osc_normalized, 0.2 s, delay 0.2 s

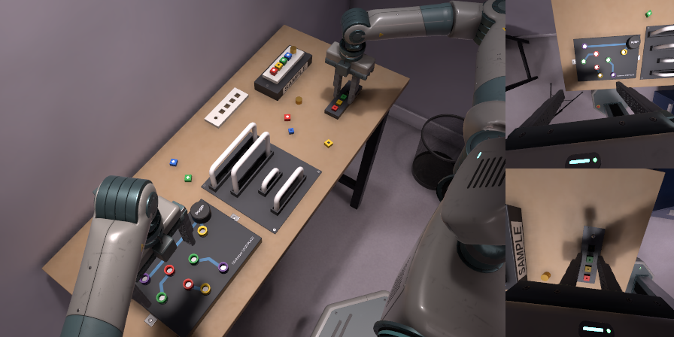R 473 -516 30, 0 0 -100, -100 8 0, 37. L 511 237 265, 0 0 -100, 0 -100 0, 128. Base. Camera 179 386 1065, 32 -44 -84, -85 -52 -6

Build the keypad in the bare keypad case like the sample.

[0.006, 0.014, 0.130, 0.001, 0.002, -0.042, 0.42, 0.000, 0.000, 0.000, 0.000, 0.000, 0.000, -1.00, 0.000, 0.000, 0.000]
